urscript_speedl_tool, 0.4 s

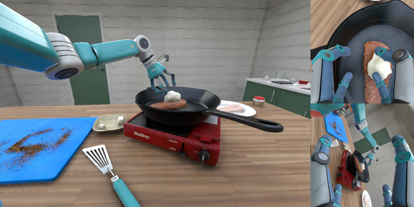R 223 -23 -9, -73 7 68, 64 -31 71, 126, tips 0 -73 123, 72 0 123, 0 72 123, -72 0 123. L 54 137 597, 55 83 11, 82 -52 -23, 62, tips 0 38 123, 37 0 123, 0 -37 123, -38 0 123. Camera 1271, 0 34 94, 100 0 0

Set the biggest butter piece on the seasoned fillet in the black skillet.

speedl(in_tool([0.000, 0.000, 0.000, 0.00, 0.00, 0.00]), a=5) # right
rq_move(0) # right
set_thumb([0.000, 0.000, 0.000]) # right
set_index([0.000, 0.000, 0.000]) # right
set_middle([0.000, 0.000, 0.000]) # right
set_ring([0.000, 0.000, 0.000]) # right
speedl(in_tool([0.015, 0.001, -0.035, 0.00, 0.00, 0.00]), a=5) # left
rq_move(130) # left
set_thumb([0.000, 0.000, 0.000]) # left
set_index([0.000, 0.000, 0.000]) # left
set_middle([0.000, 0.000, 0.000]) # left
set_ring([0.000, 0.000, 0.000]) # left
